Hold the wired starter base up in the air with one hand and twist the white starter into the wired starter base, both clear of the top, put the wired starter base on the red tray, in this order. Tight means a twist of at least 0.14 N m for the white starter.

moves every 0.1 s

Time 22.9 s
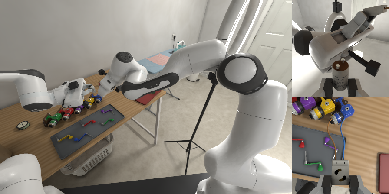C539 R445611402456583533549491587024e573551340 L428595385596486526474496596019e362546268

R485483479504481505500 L507498524500500500500
R490488486503487504500 L515498515
R494493493502493502500 L519498508
L518499506
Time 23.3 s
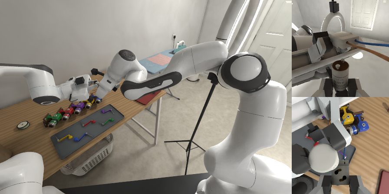C539 R440606395445579527530488595024e576553343 L434594393596486525474496596019e365544277

R500500500 L513501503
L508504501
L503505501
L501504501e505498503
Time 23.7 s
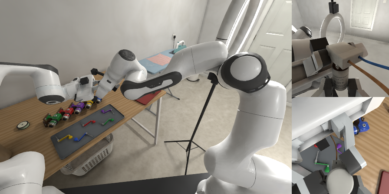C539 R440606395445579527530489595024e576553343 L438595394596486526474496596019e366544279

hold
hold
hold
hold
hold
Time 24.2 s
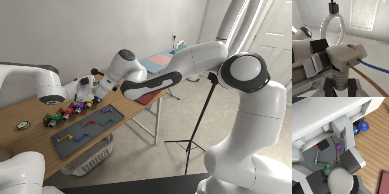C539 R440606395445579527530489595024e576553343 L438596394596486526474496596019e367543280

L500501500500501500500
L500502500500502499500
L500502501
L500503501
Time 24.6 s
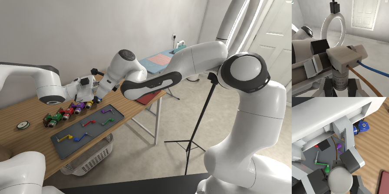C539 R440606395445579527530489595024e576553343 L438596395596485524475497597019e368543281

L500503500
L500503500
L500503500
L501503500
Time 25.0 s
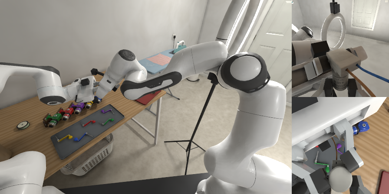C539 R440606395445579527530489595024e576553343 L438597395596485524475497597019e368543282

hold
R500500500500499501500
hold
hold
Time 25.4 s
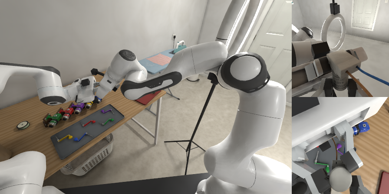C539 R440606395445579527529489595024e577553343 L438598395596485524475497597019e368543282

hold
L500501500500505500500
L500501500501510501500
L500501501502514501500
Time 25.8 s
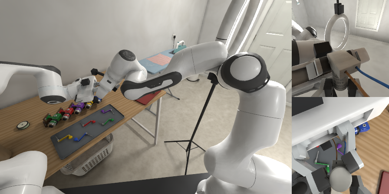C539 R440606395445579527530489595024e577553343 L438598395598486517483496598019e369543285

L500500500502516501500
L500500501502517501500
L500500500502518501500
L500501501503518501500
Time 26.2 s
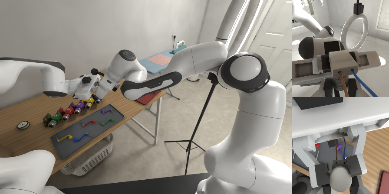C539 R440606395445579527530489595024e576553343 L438598395599488490510492599019e367546297

L500501500503517501500
L500501500502517501500
L500500500502518501500
L500501501502518501500
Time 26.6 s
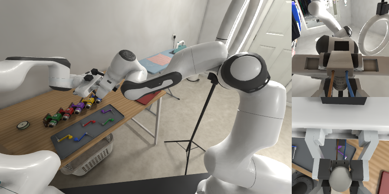C539 R440606395445579527530489595024e577553343 L438598395592491462537488592019e361555309

L500501501502517501500
L500501500502517501500
L500500500502518501500
L500501500502518501500
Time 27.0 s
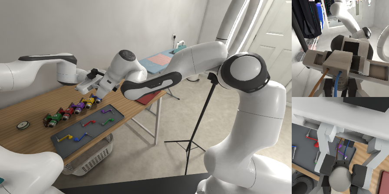C539 R440606395445579527530489595024e577553343 L438598395579495439560486579019e360565321

L500501500502517501500
L500501500502515501500
L500501500501512500500
L500501500500507500500
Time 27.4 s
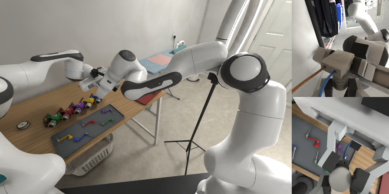C539 R440606395445579527531489595024e576553343 L438598395563498423576485563019e363573331

L500500500500503500500
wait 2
L500500499500501500510
L500500499500501500508
hold
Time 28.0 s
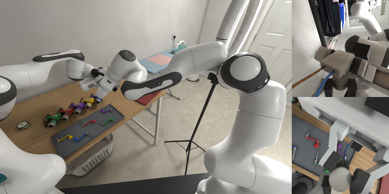C539 R440606395445579527530489595024e576553343 L438598395562498421578485561019e363574332

hold
hold
L501500500500500500500
L500500501
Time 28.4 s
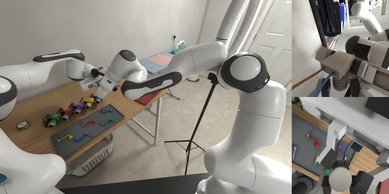C539 R440606395444579526529489595024e577553343 L438598395561498421578485561027e363574332

L498499503
L495498507
L489497513
R501501501500501499500 L485496518
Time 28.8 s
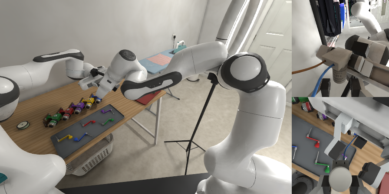C539 R440606395444579527529489595024e577553343 L435598398561498421578485561027e363576334

R505506508498507498500 L481496523
R510511514496513497500 L480496526
R514516519495518497500 L482497523
R517519524494522496500 L487498516
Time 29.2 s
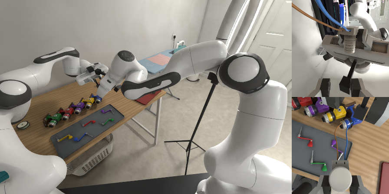C539 R444610400452582532546493589024e574552341 L427596408562498421578486561027e366585341

R519520526495523496500 L494499508
R519520527496524496500
R520519528497524496500 L500499500
R520520529498524496500
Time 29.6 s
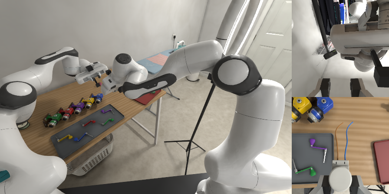C539 R452619412471587539574495567024e570552340 L425596410561498421578485561027e367588343

R521520529499525497500
R521520528500525498500
R520520528501524498500
R520520529502524498500
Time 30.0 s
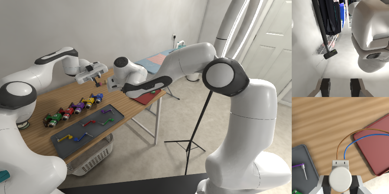C539 R460627424488588545592494538024e565555343 L425596410561498421578485561027e367588343

R520520528503525498500
R519519526504524499500
R518520525505524499500
R517520524506524499500
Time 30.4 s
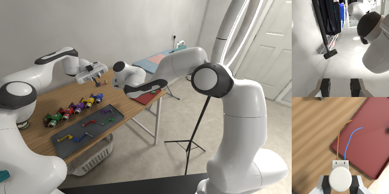C539 R470637437510586550600491496024e559560346 L425596410561498421578485561027e367588343

R516520522507523499500
R515520521509523499500
R513520519510523499500
R511520516510522499500
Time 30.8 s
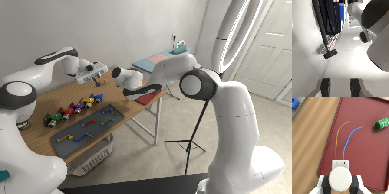C539 R477645447529580553591493459024e552568350 L425596410561498421578485561027e367588343

R511522514510521499500
R510525513510518499500e485525509
R506526509507512499500
R504524505503505499500
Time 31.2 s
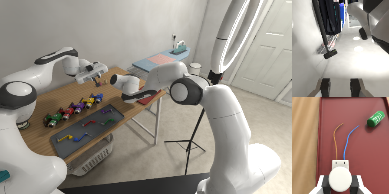C539 R481655452544573552576500436024e546578353 L425596410561498421578485561027e367588342

R501518502501501500500
R500513500
R499507499
R500504499
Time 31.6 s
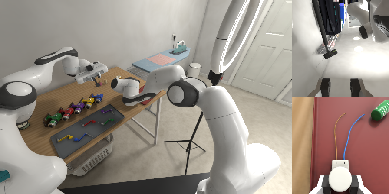C539 R481661453545572553576500435024e545581355 L425596410561498421578485561027e367588343

hold
hold
hold
R500501500500501500510
hold
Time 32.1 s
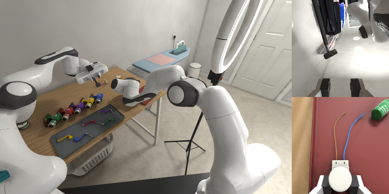C539 R482661453545572553576500434024e545581355 L425596410561498421578485561027e367588343

hold
hold
hold
hold
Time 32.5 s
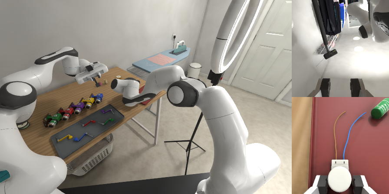C539 R482662453545572552575500434034e545581355 L425596410561498421578485561027e367588343

R499497500
R498494498
R495489495
R493485492
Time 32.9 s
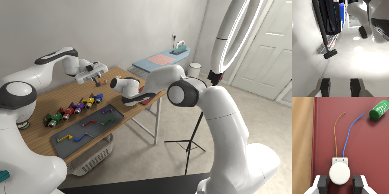C539 R481659452545572552575500434034e544580354 L425596410561498421578485561027e367588343

R492478491
R492472491498500501500
R492467491493500505500
R493464492488500510500
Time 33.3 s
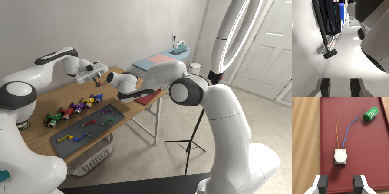C539 R477647447543576549576500435034e546574351 L425596410561498421578485561027e367588343

R495467493487500512500
R496475495489500510500
R497485497492500506500
R499494499
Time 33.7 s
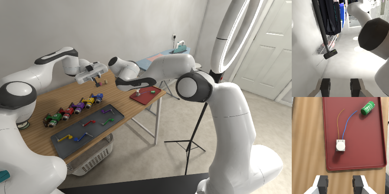C539 R475636445531588536576500435034e550570351 L425596410561498421578485561027e367588343

R500499500
hold
hold
hold
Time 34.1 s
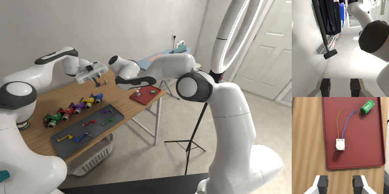C539 R475636445531588536576500435034e550570351 L425596410561498421578485561027e367588343

hold
hold
hold
hold
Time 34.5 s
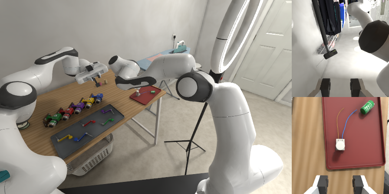C539 R475636445531588536576500435034e550570351 L425596410561498421578485561027e367588343

done
